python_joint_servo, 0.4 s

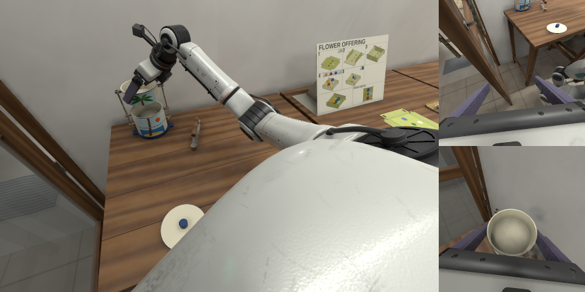R joints 55 33 -18 74 -133 77 -9, 717 -336 980, 68 20 -70, 28 -96 0, 119. L joints -40 29 67 134 -81 95 -48, 262 370 914, 50 -50 -71, -71 -71 0, 128. Torso joints 327. Base. Head -50 45. Camera 122 -62 1298, 45 -54 -71, -77 -64 0
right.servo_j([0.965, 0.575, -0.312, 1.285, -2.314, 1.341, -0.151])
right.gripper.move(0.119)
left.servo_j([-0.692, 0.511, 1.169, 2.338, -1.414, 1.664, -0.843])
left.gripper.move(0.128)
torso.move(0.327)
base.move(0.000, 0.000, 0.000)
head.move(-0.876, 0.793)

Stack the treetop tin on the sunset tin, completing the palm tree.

right.servo_j([0.893, 0.578, -0.316, 1.285, -2.315, 1.267, -0.164])
right.gripper.move(0.109)
left.servo_j([-0.692, 0.510, 1.170, 2.338, -1.414, 1.664, -0.844])
head.move(-0.875, 0.793)
